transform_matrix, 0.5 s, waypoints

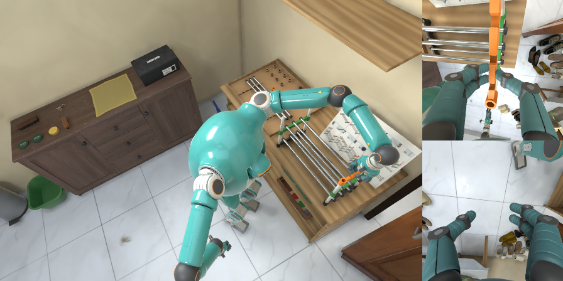R 124 -393 636, -1 2 -100, 34 94 2, 59, tips 0 -39 145, 12 37 146, -12 37 146. L 532 165 1041, -13 10 -99, 84 -51 -16, 6, tips 0 11 145, 12 -12 146, -12 -12 146. Base. Camera 364 -484 2115, -39 39 -84, 83 53 -14
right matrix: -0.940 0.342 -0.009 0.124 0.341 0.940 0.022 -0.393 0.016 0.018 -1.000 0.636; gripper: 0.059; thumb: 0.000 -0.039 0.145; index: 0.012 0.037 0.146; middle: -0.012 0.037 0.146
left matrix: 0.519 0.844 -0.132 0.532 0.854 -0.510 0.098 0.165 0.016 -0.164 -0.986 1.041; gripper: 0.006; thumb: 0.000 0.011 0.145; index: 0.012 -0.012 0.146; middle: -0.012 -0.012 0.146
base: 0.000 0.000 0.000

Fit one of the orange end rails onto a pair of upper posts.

right matrix: -0.940 0.340 -0.009 0.124 0.339 0.940 0.023 -0.393 0.016 0.019 -1.000 0.636; gripper: 0.060; index: 0.012 0.038 0.146; middle: -0.012 0.038 0.146
left matrix: 0.519 0.844 -0.132 0.532 0.855 -0.510 0.099 0.166 0.016 -0.164 -0.986 1.041; gripper: 0.015; thumb: 0.000 0.016 0.144; index: 0.012 -0.017 0.146; middle: -0.012 -0.017 0.147
